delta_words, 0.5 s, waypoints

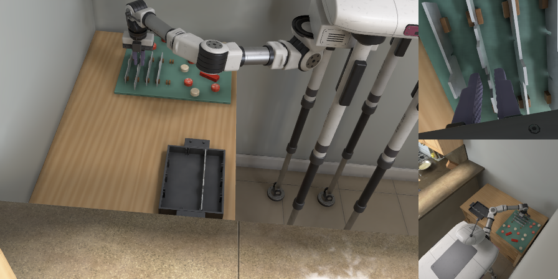R -188 1085 1387, -1 100 0, 100 1 -5, 16. Base. Camera 1140, 6 74 68, 100 -8 0

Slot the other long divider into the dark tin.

R right 1 down 16 near 1 close 16
